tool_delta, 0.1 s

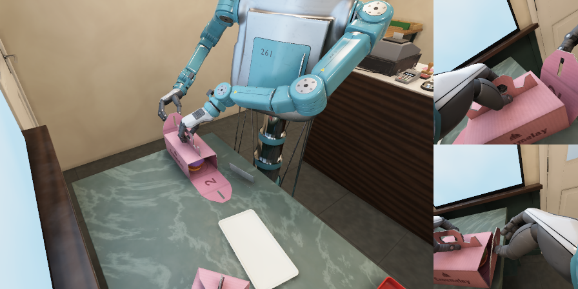R -167 530 920, 27 56 -78, -94 0 -33, 27, tips 15 26 125, 21 68 125, 4 68 125. L -98 543 794, -27 96 11, 80 16 58, 0, tips 14 -42 122, 19 -55 124, 4 -55 124. Base. Camera 641, 2 58 81, 100 -3 0

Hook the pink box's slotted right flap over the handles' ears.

R503500502502501499501t501499500i500500500m500500500 L499502503501500500500t504478489i501517492m501509496 B500500500
